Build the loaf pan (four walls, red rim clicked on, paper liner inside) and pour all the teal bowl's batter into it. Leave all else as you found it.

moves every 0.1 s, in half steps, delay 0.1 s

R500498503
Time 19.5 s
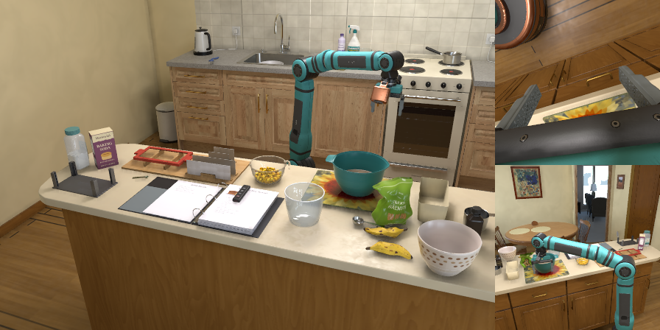C526 R646683739500600500587500451110

R483494504498502501500
R460490506
R425484509495506503500
R390478511493508505500
R364474512492512506500
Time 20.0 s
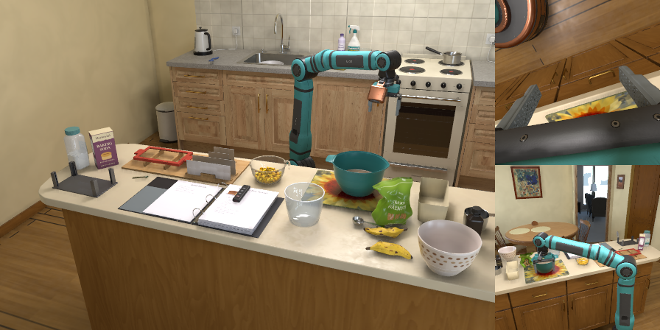C526 R642682739499600499587500450110

R351470514490514507500
R344470515490514507500
R343470513490514507500
R341470514490514507500
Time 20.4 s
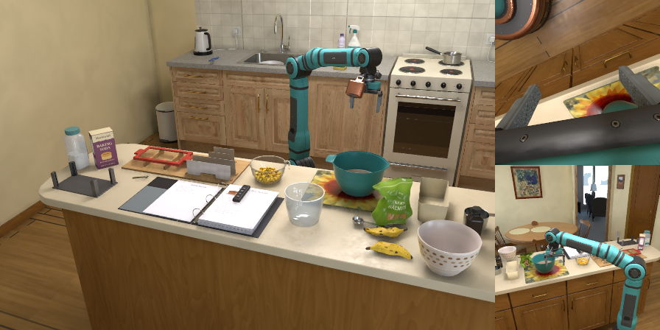C526 R619678741496600495583500444110

R341470514491514509500
R339470515490514510500
R339470515490514510500
R338470514490514510500
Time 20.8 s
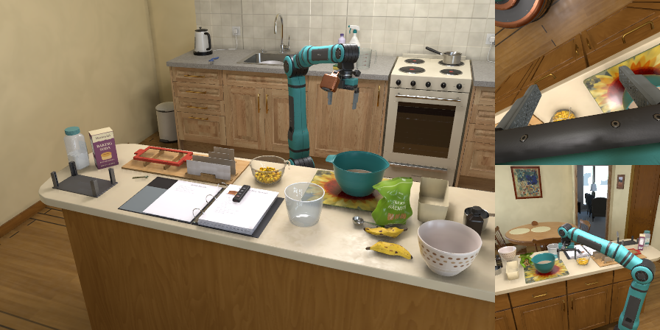C526 R594673743492599491578500438110

R339468515491514509500
R343470513491512509500
R348470514491512509500
R369474512491510509500
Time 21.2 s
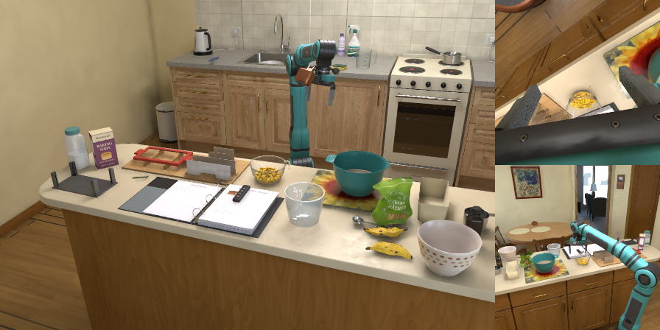C526 R571669744488598487574500432110

R394478509494510509500
R431484507
R463490504498504504500
hold
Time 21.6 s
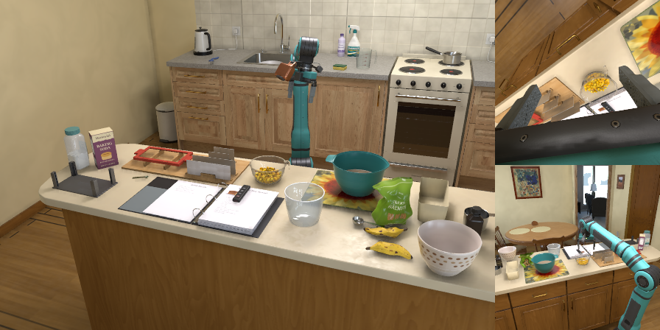C526 R549665746483597484569500428110

hold
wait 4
R502496503
hold
hold
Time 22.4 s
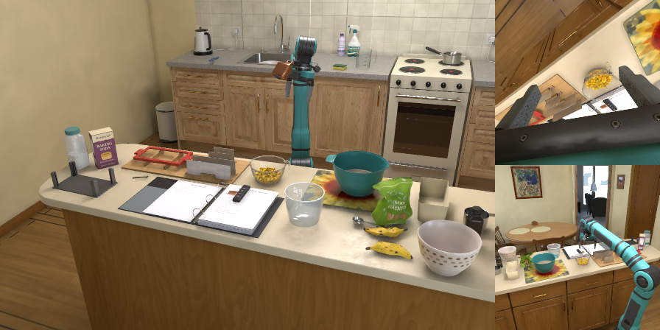C526 R547665746483597483569500428110

hold
hold
B501498500
B503493500
B507485500
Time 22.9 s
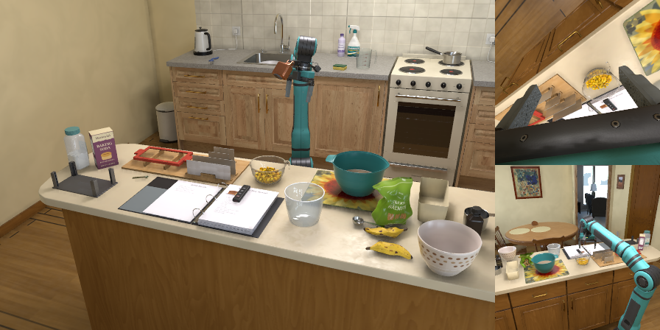C526 R547665746483597483569500428110

B511477500
B514470500
B517463500
B520456500
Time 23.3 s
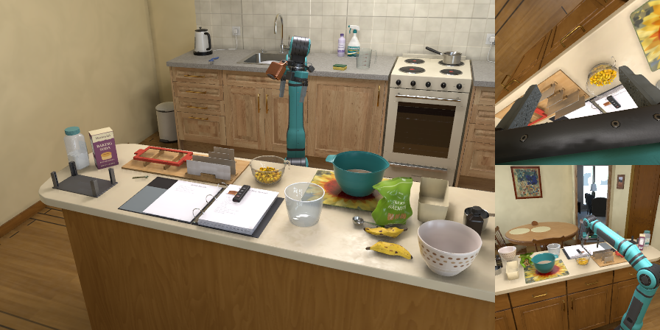C526 R539665747483597483569500428110

B523450500
B526445500
B528440499
B530436499
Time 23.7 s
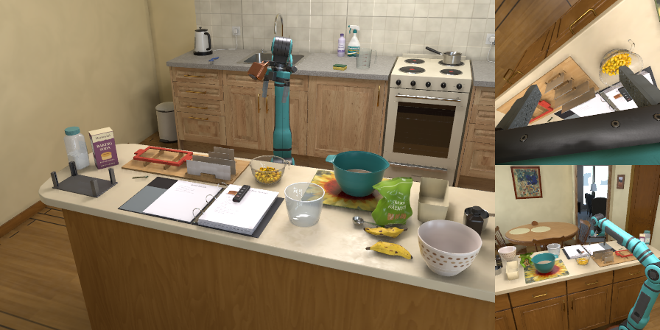C526 R518665748483597483569500428110

B531433500
B532431500
B533429500
R500498503 B533428499
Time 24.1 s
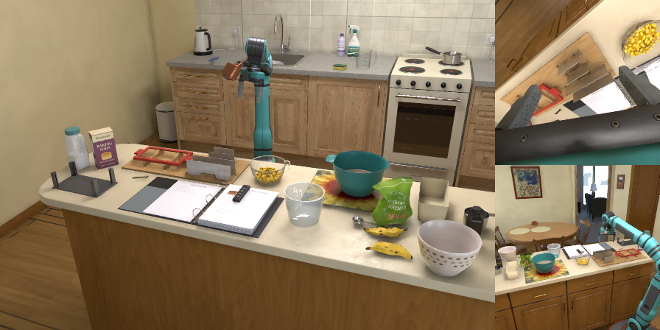C526 R489665751483597483569500428110

B533429500
B532430500
B532432500
B530435499
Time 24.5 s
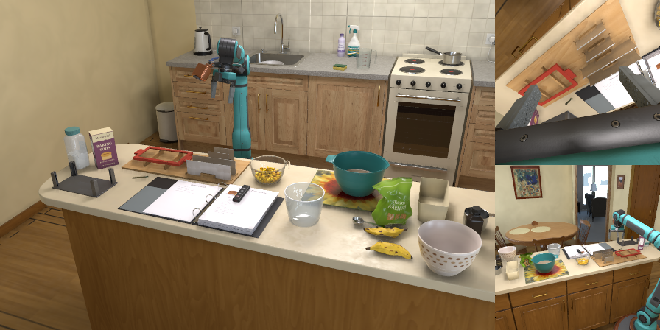C526 R462665753483597483569500427110

B529439499
B526444500
B524449500
B521455500
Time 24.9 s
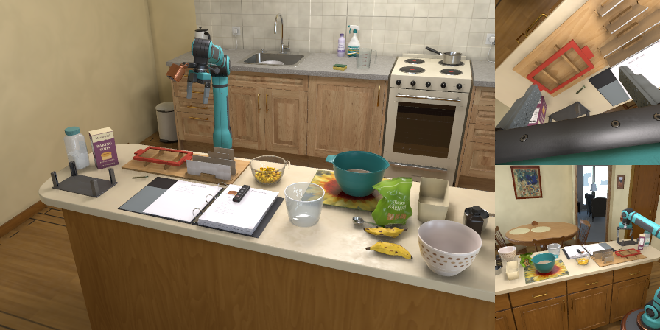C526 R430665755483597483569500427110

B518461500
B515468500
B511476500
B508483500
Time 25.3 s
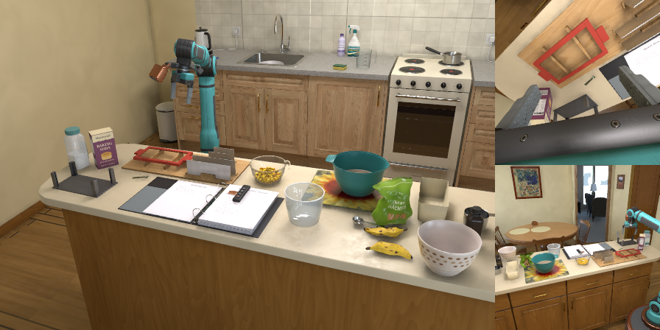C526 R413665757483597483569500427110

B504491500
hold
hold
hold
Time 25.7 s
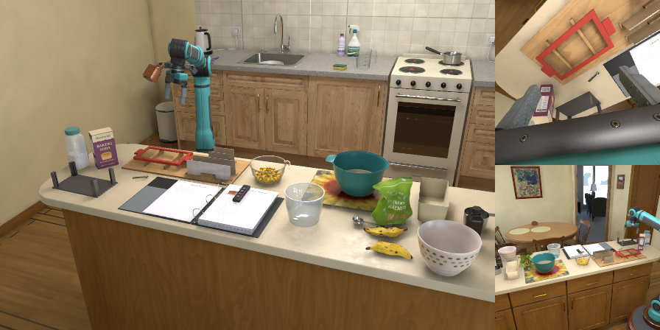C526 R408665757483597483569500427110

hold
R503500500500502500495
R515510497502508499500
R531524493502520496489
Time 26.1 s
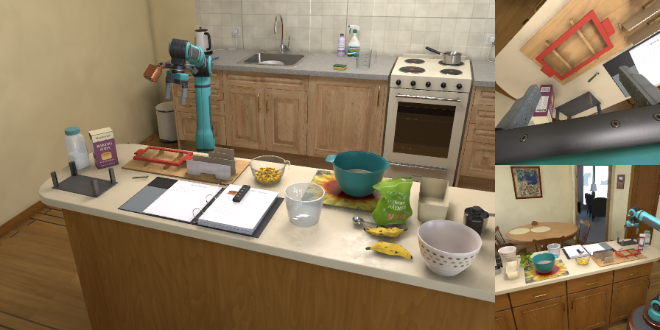C526 R408665757483597483569500427105

R555544484503534493500
R576558476503546490488
R592570471505554489500
R600576469506558488488
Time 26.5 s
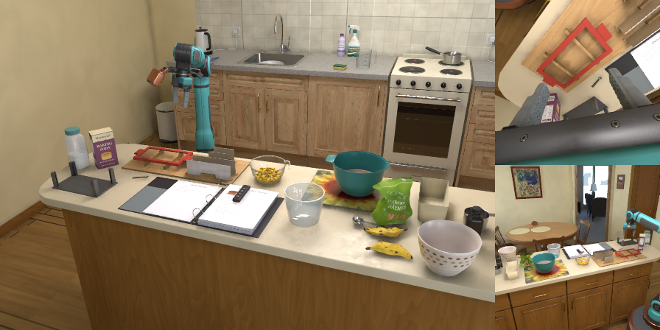C526 R415670755483598487557499418082

R601578470505560487500
R602580467505562487489
R602580467502562486500
R603578466502562486488
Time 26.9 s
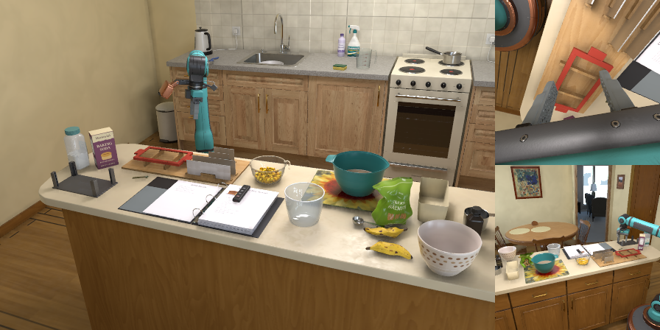C526 R431683749487599495526499404059

R603578466500562486500
R602576467500562486490
R599576467500560486500
R593574469500556486497
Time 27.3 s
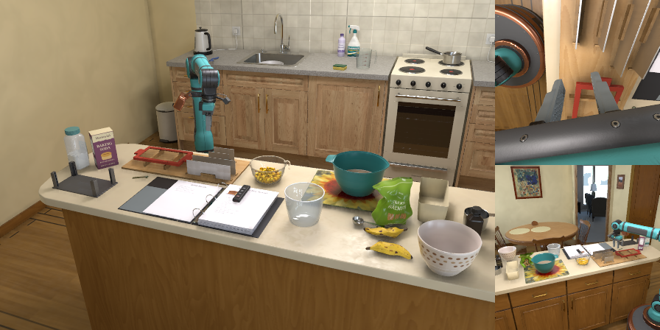C526 R448696744493600499491499400037

R573566475499542488500
R547556484499528491500
R523536494499514496500
hold
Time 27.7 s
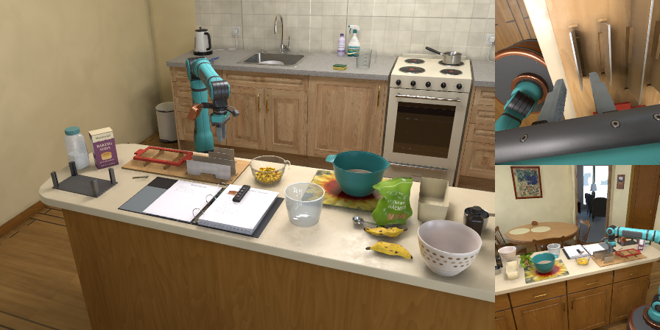C526 R461708739499600500465500406034

hold
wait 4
R498496504
hold
hold
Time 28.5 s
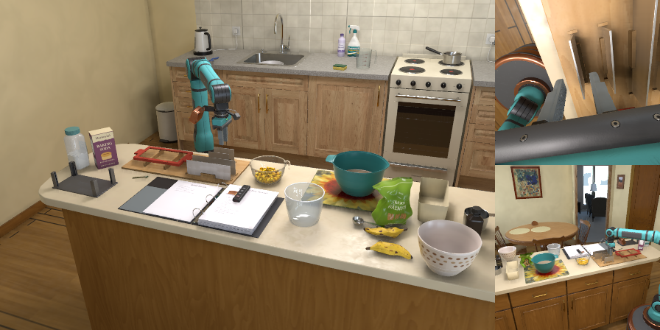C526 R462711738500600500463500407034

R498512501
R497530500
R498552497
R499562498
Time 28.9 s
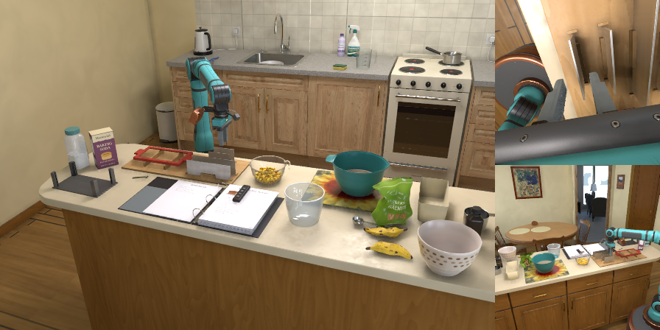C526 R462712738500600500463500407034

R499560498
R498550501
R500530503
R500514503
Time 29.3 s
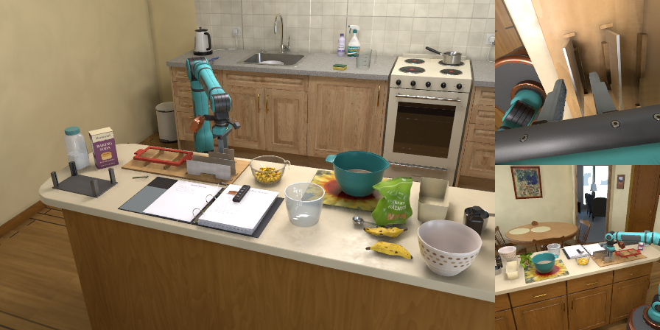C526 R462722738500600500463500407034

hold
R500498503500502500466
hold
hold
